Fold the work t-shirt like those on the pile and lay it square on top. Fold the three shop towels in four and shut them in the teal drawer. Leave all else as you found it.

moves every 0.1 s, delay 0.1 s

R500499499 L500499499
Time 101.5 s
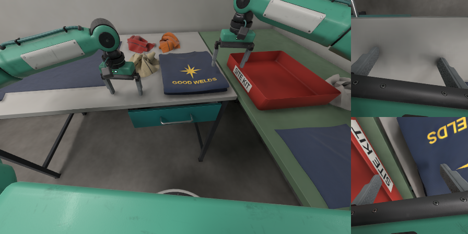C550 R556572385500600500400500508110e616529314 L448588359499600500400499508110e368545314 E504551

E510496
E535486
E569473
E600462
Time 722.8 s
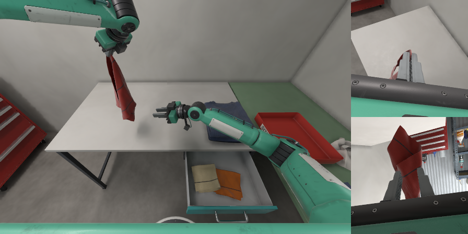C544 R474612374410532529470500405029e604608312 L430546392438565544557499582002e398495304 E500545

L500500494498484497500e516503511
L499499495498484497500
L499499495499484498500
L500499494499485498500
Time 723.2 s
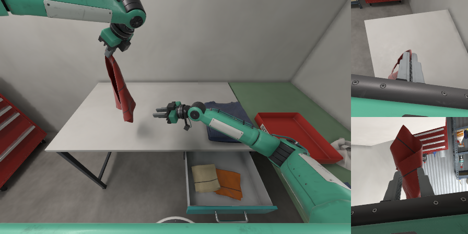C544 R474612374410532529470500405029e604608312 L429546390432568527535499593002e404495308 E500545

L500499494499486498500
L500499495499487497500
L500499496499489498500
L500499497499492499500
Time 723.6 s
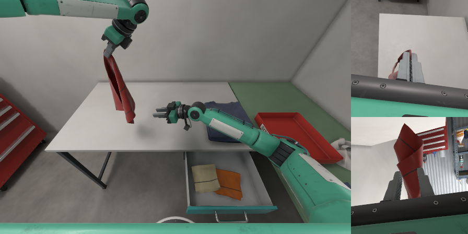C544 R474612374410532529470500405029e604608312 L429546388431571511515499599002e408497311 E500545

L500499497
hold
hold
hold
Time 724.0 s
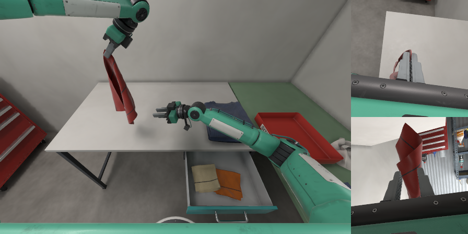C544 R474612374410532529470500405029e604608312 L429546388431572505508500600002e409498312 E500545

hold
hold
hold
L499499499
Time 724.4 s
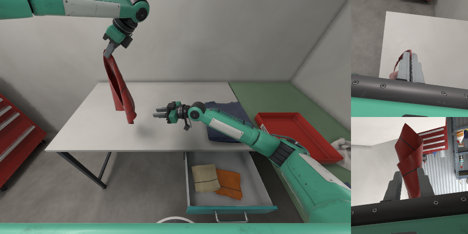C544 R474612374410532529470500405029e604608312 L429546388431572506508500600002e409498312 E500545

hold
hold
hold
hold
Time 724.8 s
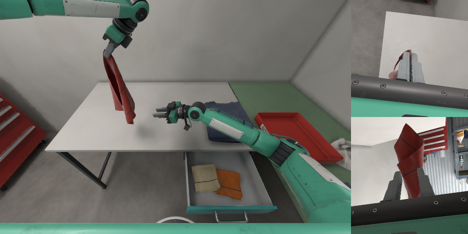C544 R474612374410532529470500405029e604608312 L429546388431572506508500600002e409498312 E500545

hold
hold
hold
hold
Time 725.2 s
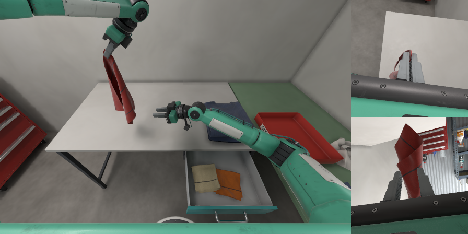C544 R474612374410532529470500405029e604608312 L429546388431572506508500600002e409498312 E500545

hold
hold
hold
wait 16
L500499497501497499500
